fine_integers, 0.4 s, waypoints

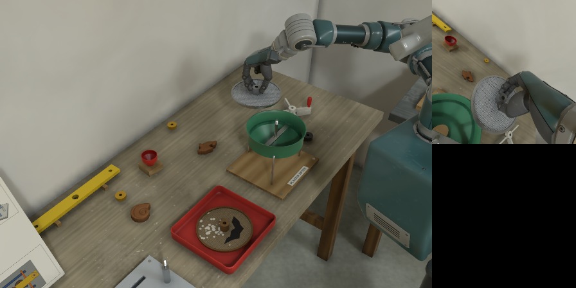R 581 -26 192, 2 0 -100, 95 32 2, 15, tips 15 32 124, 23 63 125, 6 62 125, -10 42 56, -22 42 51. Base. Camera -253 721 935, 62 -44 -65, -60 -80 -2
58057,-2600,19185,18296,25382,155,1505,1477,3225,12418,2346,6300,12517,607,6159,12508,-1039,4211,5599,-2187,4174,5113,0,0,0

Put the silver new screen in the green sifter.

46245,719,20881,17154,26274,8,27,1477,4825,11918,2195,5368,12210,555,5475,12177,-1060,4236,5565,-2118,4084,5189,14,4,2
